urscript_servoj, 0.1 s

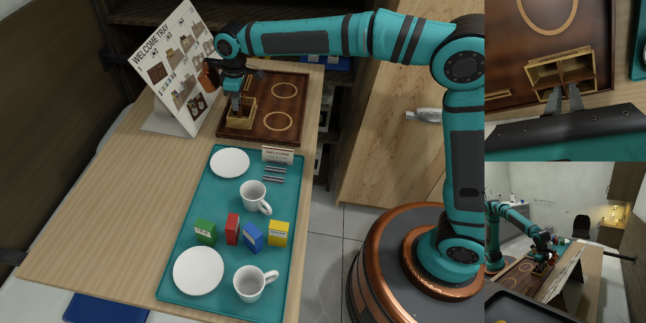R joints 12 18 86 0 76 -16, 813 -164 56, 0 0 -100, -6 100 0, 15. Camera 544 644 727, 20 -64 -74, -96 -27 -4
servoj([0.2146, 0.3086, 1.5067, 0.0001, 1.3256, -0.2714])
rq_move(221)

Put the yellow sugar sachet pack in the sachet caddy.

servoj([0.2100, 0.2956, 1.4706, 0.0001, 1.3738, -0.2668])
